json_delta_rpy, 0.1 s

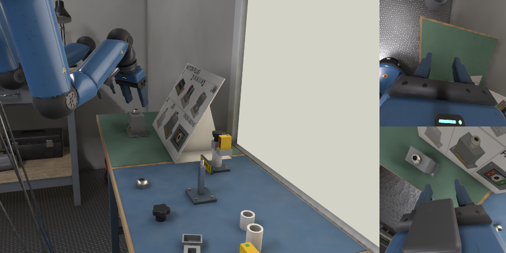R 491 7 160, 38 19 -91, 33 -94 -6, 58. L 555 344 124, 42 12 -90, 84 -42 34, 52. Base. Camera -125 -941 410, 65 71 -29, 74 -67 3

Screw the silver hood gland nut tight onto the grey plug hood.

{"right": {"position": {"x": -13.8, "y": -24.0, "z": -0.3}, "rotation": {"roll": -4.5, "pitch": -1.0, "yaw": 8.1}, "grip": 0.55}}
